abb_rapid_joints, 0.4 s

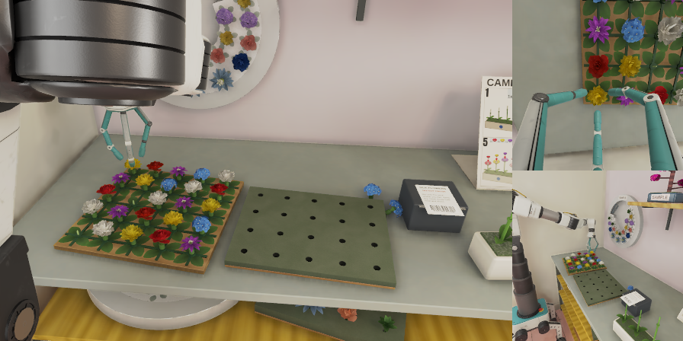R joints 69 -3 -83 51 69 -83 -88, 666 83 69, 0 0 -100, -80 60 0, 48, tips 0 -31 199, 27 15 199, -26 15 199. Torso joints 422. Base. Camera -250 -329 604, 85 7 -52, 9 -100 1
MoveAbsJ [69.4,-3.3,-83.3,51.4,68.5,-82.8,-88.4], vmax, fine, tool0;
g_MoveTo 48.4;
Set_thumb [0.0,-30.6,199.4];
Set_index [26.7,15.1,199.2];
Set_middle [-26.4,15.2,199.2];
Set_torso [422.4];
Set_base [0.0,0.0,0.0];

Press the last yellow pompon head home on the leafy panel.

MoveAbsJ [69.7,-3.0,-83.1,52.0,68.6,-83.3,-88.2], vmax, fine, tool0;
g_MoveTo 20.8;
Set_thumb [0.0,-18.9,198.4];
Set_index [15.4,9.3,198.5];
Set_middle [-15.2,9.0,198.5];
